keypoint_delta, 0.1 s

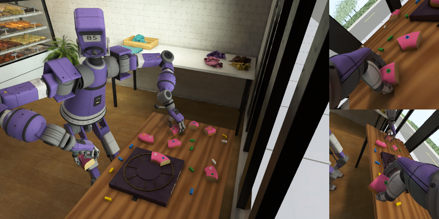R -327 728 757, 0 100 0, 80 0 59, 51, tips 14 13 124, 23 79 126, 6 79 126, -10 43 56. L 97 833 1154, 1 100 0, -81 0 58, 53, tips 15 -10 125, 24 -77 125, 6 -78 126, -10 -40 66. Base. Camera 855, 2 51 86, 100 -3 0

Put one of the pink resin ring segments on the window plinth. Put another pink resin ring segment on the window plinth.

R500500500512499509488499492t503529494i499485498m499485496r500500500 L500496499515500490486500510t502471495i499511498m500512496r500500497 B500500500
